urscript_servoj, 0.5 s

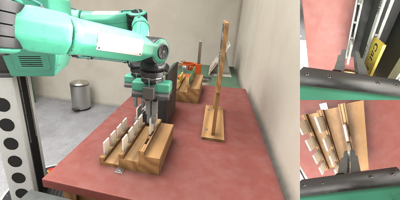R joints 109 74 -119 114 -90 78 -31, 495 -421 919, 1 0 -100, 94 -34 1, 4. L joints 92 -8 -106 87 -87 74 -16, 465 -183 874, 0 0 -100, 94 -33 0, 20. Torso joints 615. Base. Camera 436 -1063 1223, 8 93 -35, 100 -8 2
servoj([1.9064, 1.2852, -2.0832, 1.9909, -1.5745, 1.3567, -0.5379]) # right
rq_move(246) # right
servoj([1.6121, -0.1359, -1.8463, 1.5113, -1.5124, 1.2884, -0.2782]) # left
rq_move(209) # left
set_torso([0.615])
set_base([0.000, 0.000, 0.0000])

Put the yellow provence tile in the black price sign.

servoj([1.9420, 1.2397, -2.0278, 2.0443, -1.5229, 1.4345, -0.4468]) # right
rq_move(255) # right
servoj([1.6821, 0.0899, -1.8150, 1.6690, -1.4803, 1.3249, -0.3569]) # left
